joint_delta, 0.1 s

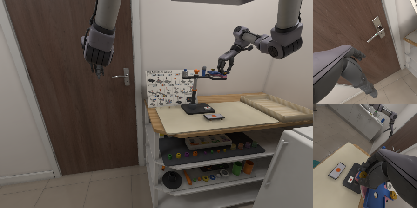R joints 15 35 92 74 -103 -79, 442 -379 302, 0 0 -100, 0 100 0, 19, tips 15 28 124, 22 61 125, 5 62 125, -11 40 65, -27 38 59. L joints 21 21 79 22 -64 -4, 592 424 272, 0 0 -100, -100 0 0, 96, tips 15 12 123, 26 -105 124, 5 -106 125, -16 -106 122, -40 -102 103. Torso joints 788. Base. Camera -417 247 471, 91 -18 -38, -19 -98 1

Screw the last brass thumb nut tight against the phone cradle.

R497502503501506507484t501513497i500495498m500495499r500500497l500500497 B500500500
